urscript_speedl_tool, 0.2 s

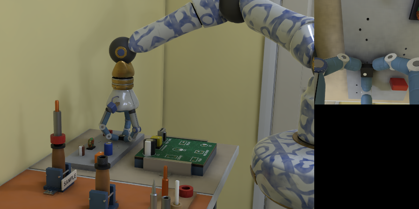R -88 437 1347, 0 100 0, -72 0 69, 21, tips 0 -18 133, 16 9 133, -16 9 133. Base. Camera 455, 1 24 97, 100 -2 0

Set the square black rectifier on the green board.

speedl(in_tool([0.000, 0.000, 0.000, 0.00, 0.00, 0.00]), a=5)
rq_move(249)
set_thumb([0.000, 0.027, -0.027])
set_index([-0.059, -0.037, -0.042])
set_middle([0.051, -0.030, -0.043])
set_base([0.000, 0.000, 0.00])
